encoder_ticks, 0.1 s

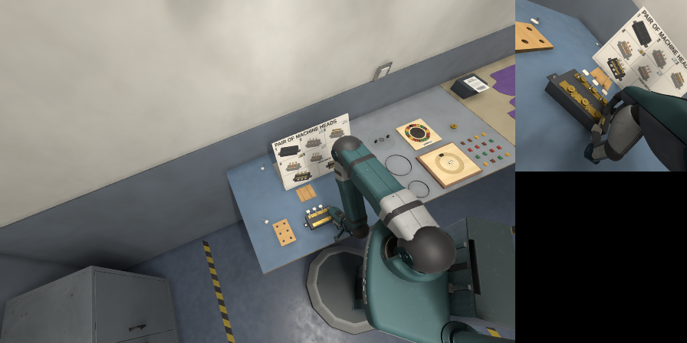R joints 53 89 130 -78 -3, 230 -202 34, -1 -4 -100, 64 -77 3, 24, tips 17 20 106, 16 74 107, 6 45 63. Torso joints 969. Base. Camera 337 203 1205, 25 -43 -87, -95 -29 -13
2649,3065,3523,1164,2015,24,17,20,106,16,74,107,6,45,63,969,0,0,2048

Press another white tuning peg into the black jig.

2648,3073,3513,1168,2015,9,18,37,101,19,57,101,6,45,64,969,0,0,2048
